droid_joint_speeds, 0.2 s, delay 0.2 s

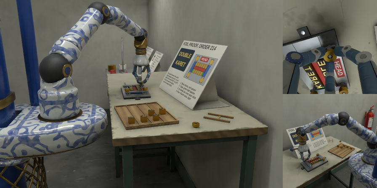R joints -57 48 -11 68 9 66 92, 427 449 50, 0 0 -100, 69 -73 0, 20, tips 0 -17 147, 16 8 146, -16 9 147. Torso joints 506. Base. Camera 236 -938 359, 13 96 -26, 99 -14 -2

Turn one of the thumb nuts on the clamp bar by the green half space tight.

[-0.25, 0.05, -0.44, 0.00, 0.35, 0.05, 1.93, 0.97, 0.000, 0.000, 0.000, 0.000, 0.000, 0.000, 0.000, 0.000, 0.000, 0.000, 0.000, 0.000, 0.00]
